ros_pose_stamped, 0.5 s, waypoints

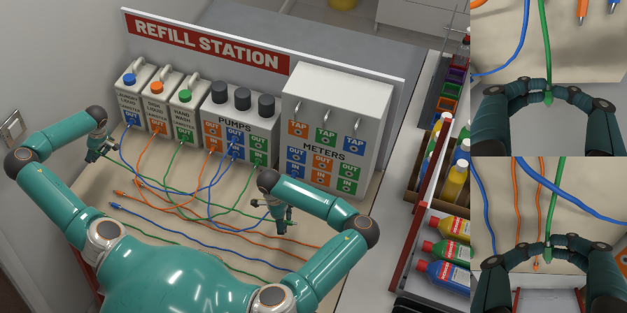R 470 -109 72, 12 -19 -97, 96 29 6, 7, tips 0 -14 130, 12 9 131, -12 12 131. L 457 566 106, 7 23 -97, -99 11 -5, 7, tips 0 13 129, 12 -10 130, -12 -13 131. Base. Camera -492 -436 1623, 57 29 -77, 42 -91 -3
right_pose: {position: {x: 0.4700, y: -0.1093, z: 0.0724}, orientation: {x: 0.596, y: 0.795, z: -0.041, w: 0.109}}
right_gripper: {position: 0.0073}
right_thumb: {thumb_x: 0.0000, thumb_y: -0.0140, thumb_z: 0.1296}
right_index: {index_x: 0.0115, index_y: 0.0092, index_z: 0.1313}
right_middle: {middle_x: -0.0115, middle_y: 0.0117, middle_z: 0.1314}
left_pose: {position: {x: 0.4569, y: 0.5655, z: 0.1062}, orientation: {x: -0.664, y: 0.738, z: 0.062, w: 0.105}}
left_gripper: {position: 0.0073}
left_thumb: {thumb_x: 0.0000, thumb_y: 0.0126, thumb_z: 0.1293}
left_index: {index_x: 0.0115, index_y: -0.0102, index_z: 0.1302}
left_middle: {middle_x: -0.0115, middle_y: -0.0133, middle_z: 0.1308}
base: {forward: 0.0000, left: 0.0000, turn_left: 0.000}

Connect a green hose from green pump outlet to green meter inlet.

right_pose: {position: {x: 0.4461, y: -0.1143, z: 0.1517}, orientation: {x: 0.519, y: 0.845, z: -0.067, w: 0.107}}
right_gripper: {position: 0.0000}
right_thumb: {thumb_x: 0.0000, thumb_y: 0.0087, thumb_z: 0.1119}
right_index: {index_x: 0.0115, index_y: -0.0102, index_z: 0.1173}
right_middle: {middle_x: -0.0115, middle_y: -0.0106, middle_z: 0.1174}
left_pose: {position: {x: 0.4565, y: 0.4901, z: 0.1614}, orientation: {x: -0.552, y: 0.826, z: 0.027, w: 0.109}}
left_gripper: {position: 0.0000}
left_thumb: {thumb_x: 0.0000, thumb_y: -0.0126, thumb_z: 0.1077}
left_index: {index_x: 0.0115, index_y: 0.0116, index_z: 0.1149}
left_middle: {middle_x: -0.0115, middle_y: 0.0116, middle_z: 0.1138}
base: {forward: -0.0001, left: 0.0000, turn_left: 0.000}
